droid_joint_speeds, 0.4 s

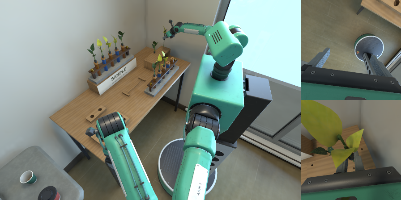R joints 80 96 -87 82 81 -38 16, 541 -819 1100, 65 -29 -70, -40 -92 0, 17. L joints 5 92 20 128 108 -108 41, 364 432 1222, 0 0 -100, 0 -100 0, 110. Torso joints 729. Base. Camera 157 639 1852, 23 -62 -75, -94 -35 0

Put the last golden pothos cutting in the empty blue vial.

[0.16, 0.42, -0.11, 0.75, 0.04, -0.03, -0.17, 1.00, 0.00, -0.01, 0.00, 0.00, -0.01, 0.00, 0.00, 0.00, 0.005, 0.000, 0.000, 0.000]
